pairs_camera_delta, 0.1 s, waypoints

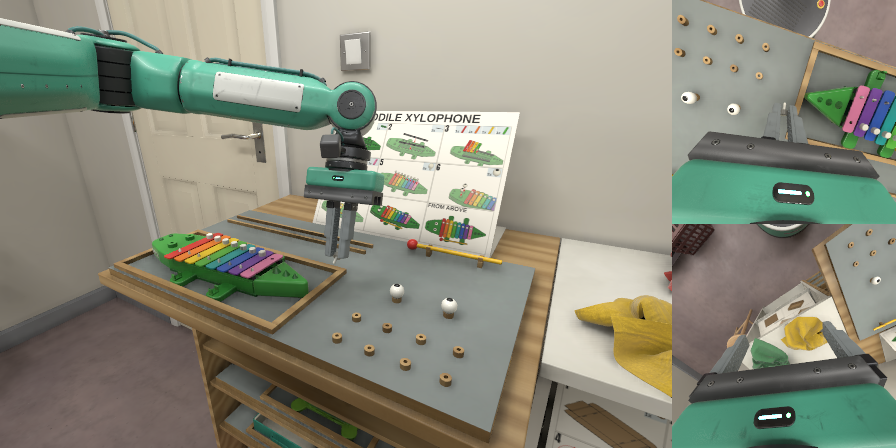R 319 -37 214, 4 93 36, -57 -28 77, 110. L 2 39 563, -11 99 7, -89 -13 43, 11. Base. Camera 336, -4 -93 -36

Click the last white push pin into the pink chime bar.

R: position x=+0 y=+0 z=+0 rotation rx=-0.2 ry=-0.3 rz=-0.2 | L: position x=-25 y=-11 z=+8 rotation rx=+11.1 ry=-2.3 rz=-6.1 grip=-11 | base forward=+0 left=+0 turn_left=+0.0
